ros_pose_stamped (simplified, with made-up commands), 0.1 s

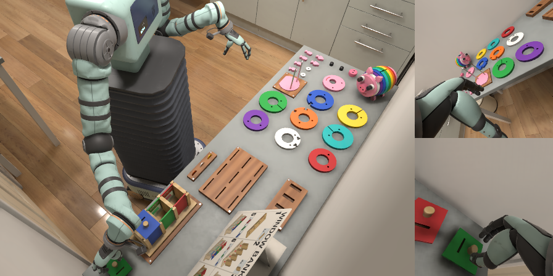R 173 -690 49, 0 1 -100, -62 -79 -1, 32, tips 13 17 104, 18 61 105, 3 62 105. L 342 215 139, 0 0 -100, -100 0 0, 81, tips 13 10 103, 18 -89 104, 3 -90 105. Base. Camera 535 -814 1023, -18 54 -82, 96 28 -3
right_pose: {position: {x: 0.1726, y: -0.6900, z: 0.0491}, orientation: {x: -0.945, y: 0.326, z: 0.000, w: 0.005}}
right_gripper: {position: 0.0316}
right_thumb: {thumb_x: 0.0126, thumb_y: 0.0173, thumb_z: 0.1042}
right_index: {index_x: 0.0178, index_y: 0.0613, index_z: 0.1054}
right_middle: {middle_x: 0.0035, middle_y: 0.0618, middle_z: 0.1050}
left_pose: {position: {x: 0.3416, y: 0.2155, z: 0.1392}, orientation: {x: 0.707, y: -0.707, z: -0.001, w: 0.000}}
left_gripper: {position: 0.0806}
left_thumb: {thumb_x: 0.0127, thumb_y: 0.0103, thumb_z: 0.1033}
left_index: {index_x: 0.0178, index_y: -0.0890, index_z: 0.1043}
left_middle: {middle_x: 0.0034, middle_y: -0.0895, middle_z: 0.1052}
base: {forward: 0.0000, left: 0.0000, turn_left: 0.000}

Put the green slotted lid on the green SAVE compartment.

right_pose: {position: {x: 0.1723, y: -0.6898, z: 0.0486}, orientation: {x: -0.945, y: 0.328, z: 0.000, w: 0.004}}
right_gripper: {position: 0.0313}
right_thumb: {thumb_x: 0.0128, thumb_y: 0.0174, thumb_z: 0.1043}
right_index: {index_x: 0.0177, index_y: 0.0606, index_z: 0.1054}
right_middle: {middle_x: 0.0035, middle_y: 0.0611, middle_z: 0.1050}
left_pose: {position: {x: 0.3413, y: 0.2155, z: 0.1391}, orientation: {x: 0.707, y: -0.707, z: 0.000, w: 0.001}}
